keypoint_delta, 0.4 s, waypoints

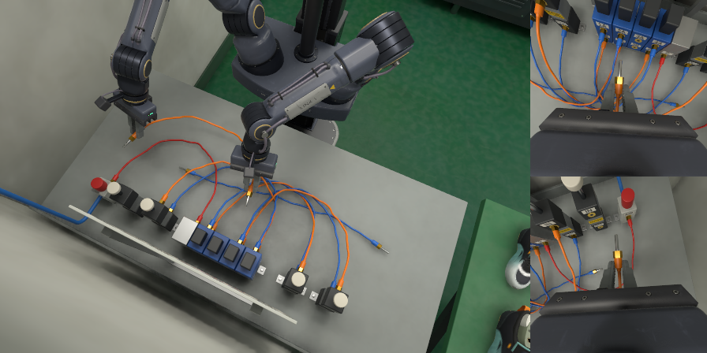R -360 845 448, -24 92 -31, -80 0 60, 13. L -36 867 291, -10 92 -38, -97 0 25, 13. Base. Camera 1060, 0 94 35, 100 0 0

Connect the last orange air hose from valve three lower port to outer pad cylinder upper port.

R495567435508499500525499478 L460633448497500505469500504 B500500500
